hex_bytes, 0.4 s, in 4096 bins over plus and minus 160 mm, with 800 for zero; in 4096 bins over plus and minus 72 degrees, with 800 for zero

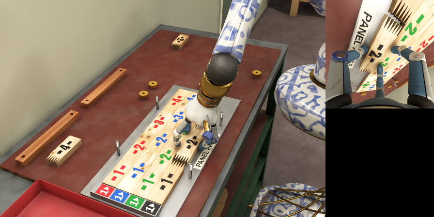R 53 674 799, -29 95 14, -85 -32 42, 61, tips 0 -40 147, 32 19 146, -33 20 146. Base. Camera 722, -2 58 81, 100 3 0

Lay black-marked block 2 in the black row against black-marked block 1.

5E96B57218A295474987D8007E87FA81280D8007EE805800800800800
